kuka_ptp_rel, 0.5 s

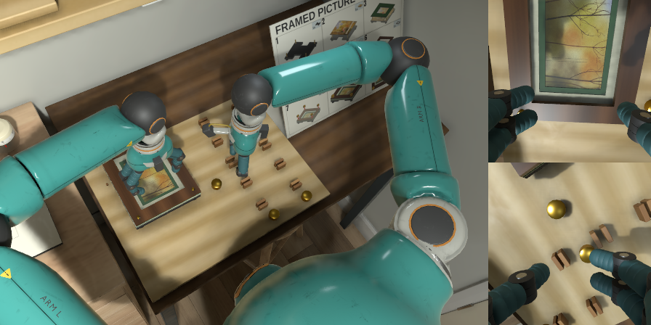R joints 109 64 -74 119 97 -87 109, 426 -124 909, 0 0 -100, 87 -48 0, 34, tips 0 -26 146, 12 25 147, -12 26 147. L joints 124 51 -90 102 -76 79 -15, 477 57 916, 1 1 -100, -1 -100 -1, 71, tips 0 51 146, 12 -38 147, -12 -36 147. Torso joints 406. Base. Camera 82 184 1728, 36 -33 -87, -54 -83 10

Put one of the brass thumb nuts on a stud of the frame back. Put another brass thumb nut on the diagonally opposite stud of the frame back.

R: PTP_REL {A1 -0.25, A2 0.30, A3 0.00, A4 -0.30, A5 0.01, A6 0.13, A7 -0.66}
R: GRIP(34.4)
L: PTP_REL {A1 -0.07, A2 -0.53, A3 -0.06, A4 -0.78, A5 0.07, A6 0.12, A7 -0.29}
L: GRIP(40.8)
L: SET_thumb({thumb_x 0.0, thumb_y -16.2, thumb_z 0.0})
L: SET_index({index_x 0.0, index_y 6.4, index_z 0.0})
L: SET_middle({middle_x 0.0, middle_y 5.2, middle_z 0.1})
SET_base({forward -26.1, left 46.5, turn_left -0.12})
